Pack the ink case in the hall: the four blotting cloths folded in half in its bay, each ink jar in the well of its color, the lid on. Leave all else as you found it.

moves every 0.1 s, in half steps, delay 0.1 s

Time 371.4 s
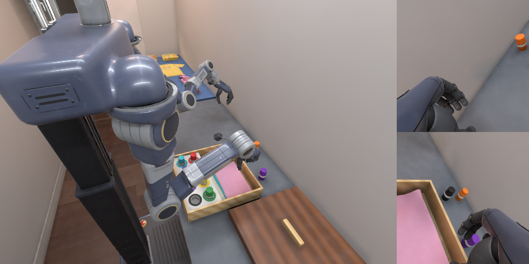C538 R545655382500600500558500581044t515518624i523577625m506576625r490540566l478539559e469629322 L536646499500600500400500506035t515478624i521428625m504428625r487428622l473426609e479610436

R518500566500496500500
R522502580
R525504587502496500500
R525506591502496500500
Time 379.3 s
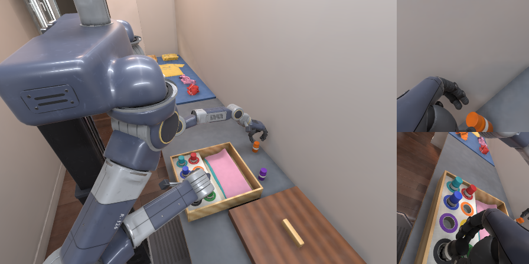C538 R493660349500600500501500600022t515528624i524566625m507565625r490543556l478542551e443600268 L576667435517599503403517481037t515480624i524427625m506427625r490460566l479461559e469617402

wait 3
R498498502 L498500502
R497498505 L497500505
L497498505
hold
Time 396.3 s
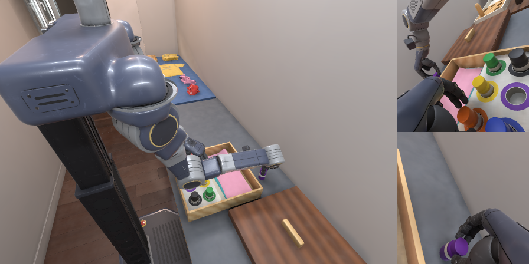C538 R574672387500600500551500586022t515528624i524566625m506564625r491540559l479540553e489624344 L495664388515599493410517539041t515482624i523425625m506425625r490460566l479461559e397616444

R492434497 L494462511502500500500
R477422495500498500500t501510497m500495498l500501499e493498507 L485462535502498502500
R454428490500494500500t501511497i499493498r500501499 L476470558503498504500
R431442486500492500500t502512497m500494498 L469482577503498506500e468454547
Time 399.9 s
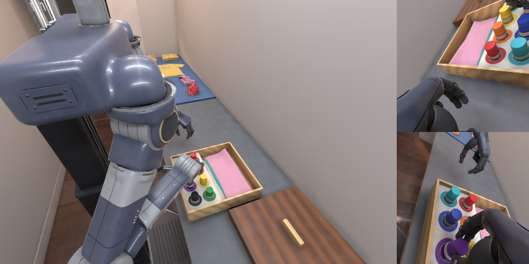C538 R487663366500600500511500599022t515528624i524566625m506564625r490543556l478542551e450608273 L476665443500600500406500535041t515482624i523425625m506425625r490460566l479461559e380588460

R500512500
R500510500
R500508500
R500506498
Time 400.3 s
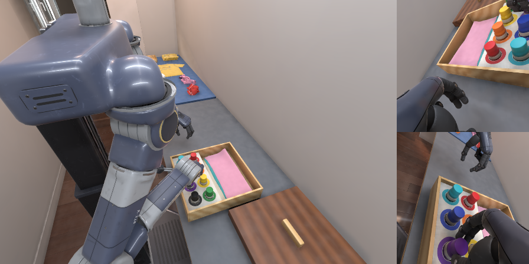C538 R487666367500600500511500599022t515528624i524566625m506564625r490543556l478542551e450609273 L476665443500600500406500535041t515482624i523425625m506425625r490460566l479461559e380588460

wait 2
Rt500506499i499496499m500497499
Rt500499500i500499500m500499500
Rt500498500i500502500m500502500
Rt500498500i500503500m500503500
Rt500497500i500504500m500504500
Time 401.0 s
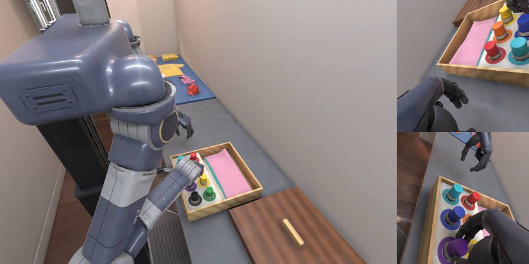C538 R488666367500600500511500599026t515526624i524568625m506566625r490543556l478542551e450609273 L475665443500600500406500535041t515482624i523425625m506425625r490460566l479461559e380588460

Rt500493500i500507500m500509500r500499502l500499501
Rt500493500i500507500m500508500r500496504l501497503
Rm500506500r500499505l500498505
Rr500499503l500499503
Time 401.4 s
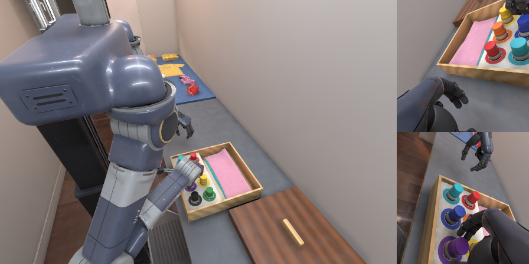C538 R487666366500600500511500599040t515519624i524575625m506574625r490541559l479539553e450609273 L476665443500600500406500535041t515482624i523425625m506425625r490460566l479461559e380588460

Rr500501504l500500502
Rl501500502
Rr500501503
Rr500500502l500500502
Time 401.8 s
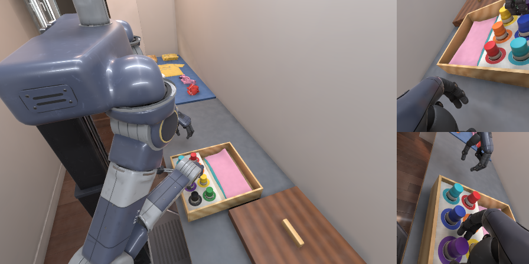C538 R487666366500600500511500599042t515518624i524576625m506575625r490542563l479539557e450609273 L476665443500600500406500535041t515482624i523425625m506425625r490460566l479461559e380588460

Rl500500502
Rr500499501
R500492500r500499501l500500502
R500478500
R502466498500502500500r500499501
R505456493
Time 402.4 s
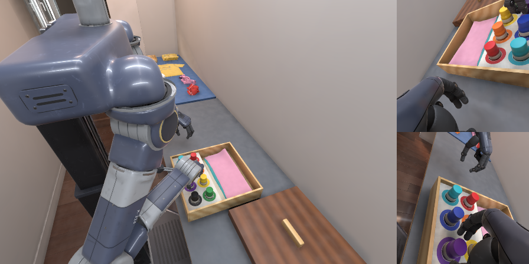C538 R488664367500600500511500599042t515518624i524576625m506575625r490541565l478539560e450609273 L476665443500600500406500535041t515482624i523425625m506425625r490460566l479461559e380588460

R524458484500510500500
R552466468500520500500
R572480455500528500500
R582492452500532500500e489504510
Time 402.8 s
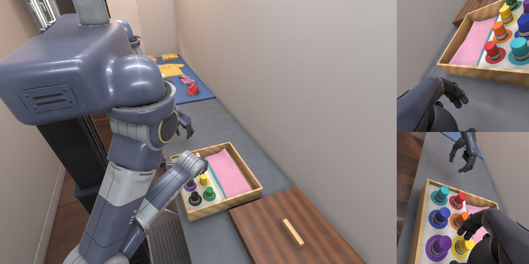C538 R493656363500600500519500598042t515518624i524576625m506575625r490540566l478539560e448608273 L475665443500600500406500535041t515482624i523425625m506425625r490460566l479461559e380588460

R586498451500532500500e494512517
R586500451500532500500
R586502451500532500500
R586502453498532500500
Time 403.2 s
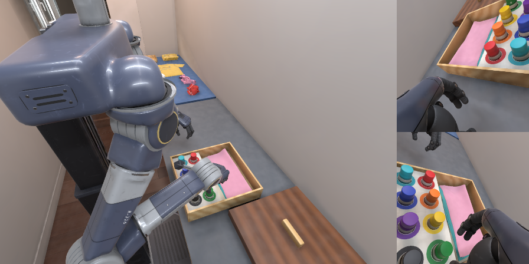C538 R514655351500600500545500589042t515518624i524576625m506575625r490540566l478539560e446612279 L476665443500600500406500535041t515482624i523425625m506425625r490460566l479461559e379588460

R586502453500532500500
R588504453500532498500
R588504453500532498500
R586504455498532500500
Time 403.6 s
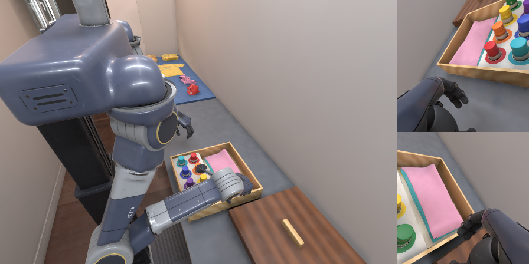C538 R534655341500600501565500576042t515518624i524576625m506575625r490540566l478539560e451620290 L476665443500600500406500535041t515482624i523425625m506425625r490460566l479461559e379588460

R588506455498532498500
R588506455498530498500e551536586
R583504456498528498500e558532609
R570506464500524498500e563522642
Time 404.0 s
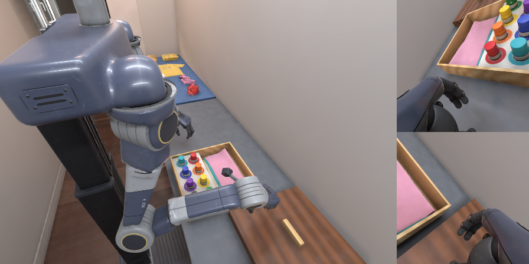C538 R551657332500600500580500560042t515518624i524576625m506575625r490540566l478539560e459627304 L476665443500600500406500535041t515482624i523425625m506425625r490460566l479461559e379588460

R562508467500522500500e571504655
R568512464498522500500e588486635
R579514458498524498500e597476597
R575526461498522498500
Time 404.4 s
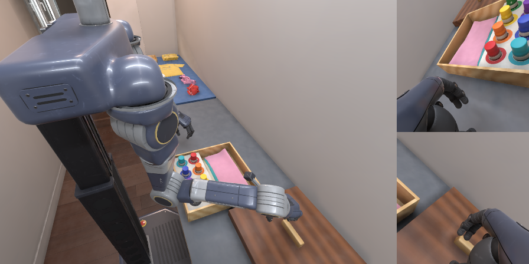C538 R566659325499600501589500545042t515518624i524576625m506575625r490540566l478539560e475628335 L476665443500600500406500535041t515482624i523425625m506425625r490460566l479461559e380588460

R560538465498516498500
R535544477498510498500
R513544490
R499538496
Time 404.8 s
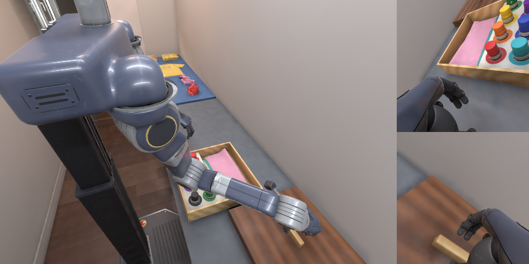C538 R579668318499600501594501533042t515518624i524576625m506575625r490540566l478539560e489624342 L476665443500600500406500535041t515482624i523425625m506425625r490460566l479461559e379588460

R498530498
R498518498498500498500
hold
R500500498
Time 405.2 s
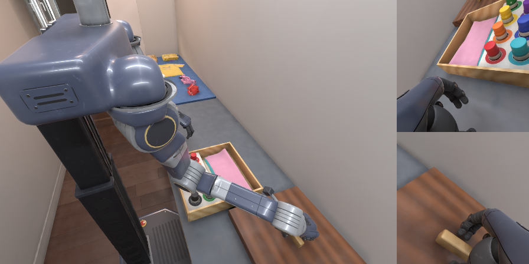C538 R579674318500600500594500533042t515518624i524576625m506575625r490540566l478539560e487625341 L476665443500600500406500535041t515482624i523425625m506425625r490460566l479461559e379588460

hold
Rt500502500i500498500m500498500
Rt500505500i500495500m500495500
Rt500505500i500495500m500495500
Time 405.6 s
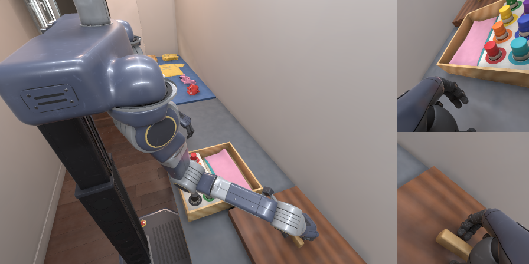C538 R579674318500600500594500533038t515520624i524574625m506573625r490540566l478539560e488625341 L476665443500600500406500535041t515482624i523425625m506425625r490460566l479461559e379588460

Rt500505500i500495500m500495500
Rt500504500i500495500m500495500
Rt500504500i500495500m500495500
Rt500504500i500494500m500495500
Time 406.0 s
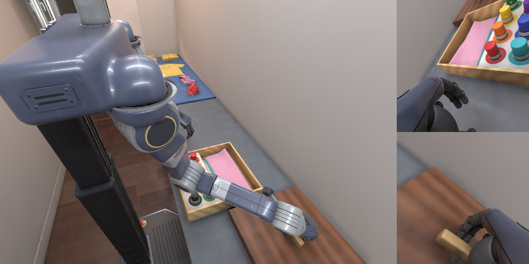C538 R579673318500600500594500533026t515525625i524567626m506567625r490540566l478539560e488625341 L476665443500600500406500535041t515482624i523425625m506425625r490460566l479461559e379588460

Rt500505500i500494500m500495500
Rt500505500i500494500m500495500
Rt500505500i499494500m500495500
Rt500505500i499499500m500500499
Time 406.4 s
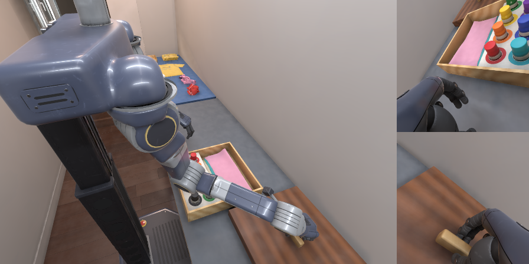C538 R579673318500600500594500533016t515531625i524562626m506562626r490540566l478539560e488625341 L476665443500600500406500535041t515482624i523425625m506425625r490460566l479461559e379588460

Rt500502499i499497499m500498499
Rt501516494i498490496m499491496r500501498l501500498
Rt503528487i497483493m499484493r500500497
R498500498t504535483i497479491m499481491l501500497
Rr500500497l501500497
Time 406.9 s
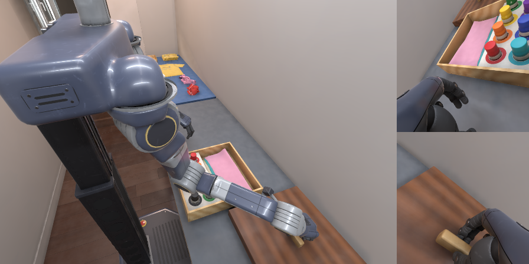C538 R579674318500600500594500533012t515533624i524560625m507560625r490540564l479539558e487625341 L476665443500600500406500535041t515482624i523425625m506425625r490460566l479461559e379588460

Rr500500497
Ri495481492r500500497l501500497
Rr500500497
hold
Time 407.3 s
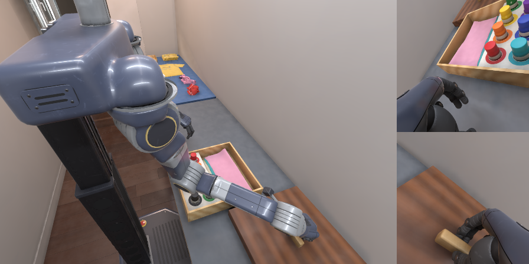C538 R579674318500600500594500533012t516533624i525560625m509560625r491540560l480539554e487625341 L476665443500600500406500535041t515482624i523425625m506425625r490460566l479461559e379588460

R496494501r499501497l500500498
R498488500
R500480500
R500472500r500501499l500501499
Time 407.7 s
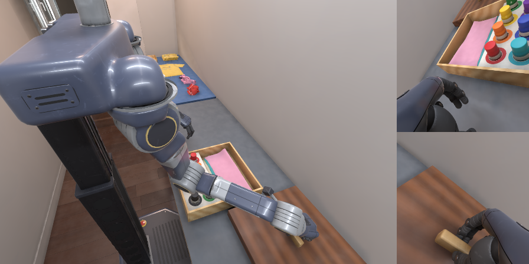C538 R579673318500600500594500533012t516533624i525560625m509560625r490540558l479539553e487625341 L476665443500600500406500535041t515482624i523425625m506425625r490460566l479461559e379588460

R498466500e510494511
R498456500
R498448500t504534483m496482490r500501499l500501499
R500440498
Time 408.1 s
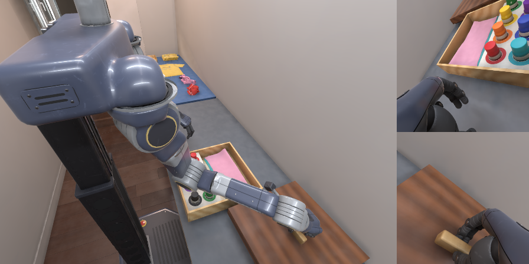C538 R579664318500600500594500533012t515533624i525560625m507561625r490541557l479540552e489624343 L476665443500600500406500535041t515482624i523425625m506425625r490460566l479461559e379588460

R500434498
R498432500t506534483m501482491r499501499l500501500
R498440498
R498448498e524486515
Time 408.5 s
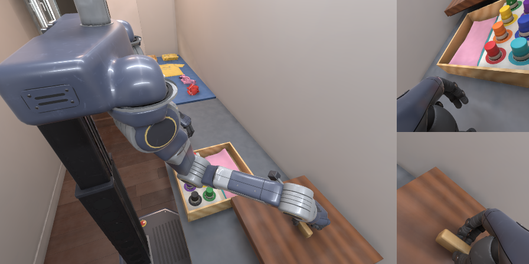C538 R579651318500600500594500533012t516533624i525560625m506560625r490542556l478542551e494622345 L476665443500600500406500535041t515482624i523425625m506425625r490460566l479461559e379588460

R498458498
R498466500
R498478498
hold
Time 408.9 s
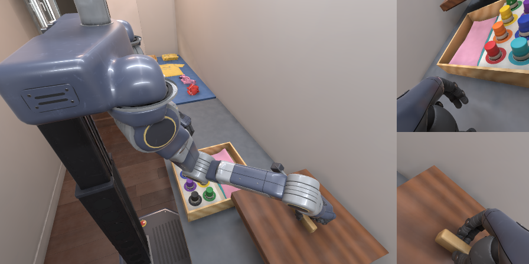C538 R579644318500600500594500533012t517533624i525560625m506560625r489543556l478542551e497620346 L476665443500600500406500535041t515482624i523425625m506425625r490460566l479461559e379588460

hold
R493496505
R488496512
R484496514t503534483m499483491
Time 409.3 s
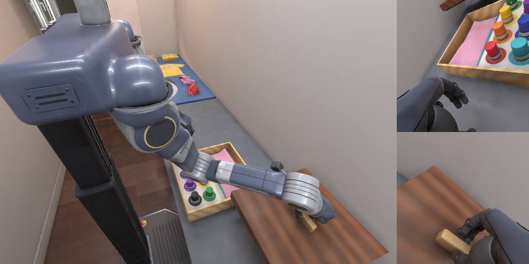C538 R578644318500600500594500533012t517533624i525560625m506560625r489543556l478542551e496620347 L476665443500600500406500535041t515482624i523425625m506425625r490460566l479461559e379588460

R480494517
R475494522500500498500
R471496526
R466496531e452514493
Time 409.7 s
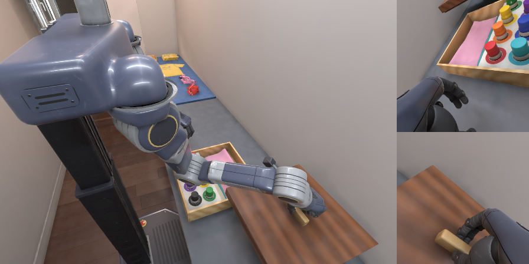C538 R573644324501600499594499533012t516533624i525560625m507560625r489543556l478542551e488623345 L476665443500600500406500535041t515482624i523425625m506425625r490460566l479461559e379588460

R459496536e443516484
R452496543500498500500e432520465
R448496548e427522442
R450496546498500500500e433520415
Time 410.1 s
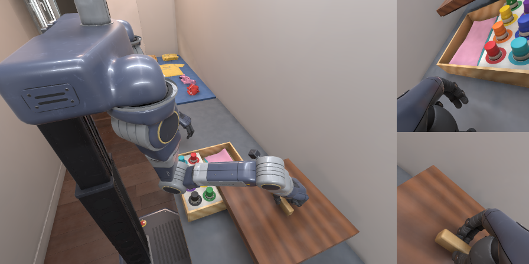C538 R565644332501600499594499534012t516533624i525560625m507560625r489543556l478542551e477626341 L476665443500600500406500535041t515482624i523425625m506425625r490460566l479461559e379588460

R454494543e451514374
R456494545500500498500e472502348
R446500548e484490359
R444494559e498484385
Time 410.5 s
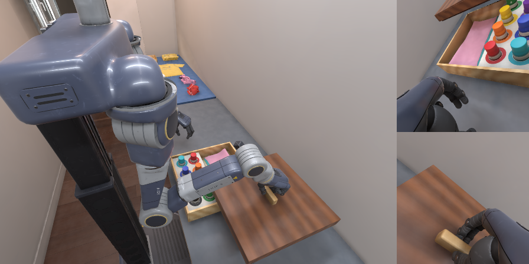C538 R556644341502600498594499534012t516533624i525560625m507560625r489543556l478542551e466629317 L476665443500600500406500535041t515482624i523425625m506425625r490460566l479461559e380588460

R443496553
R445496552
R445496552
R445496552500498502500
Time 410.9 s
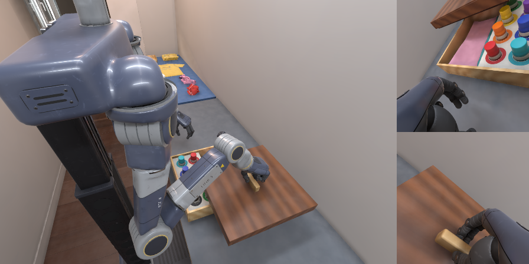C538 R542644355503600498594498534012t516533624i525560625m507560625r489543556l478542551e466625297 L476665443500600500406500535041t515482624i523425625m506425625r490460566l479461559e380588460

R447496550
R447496550
R447498550
R447498550
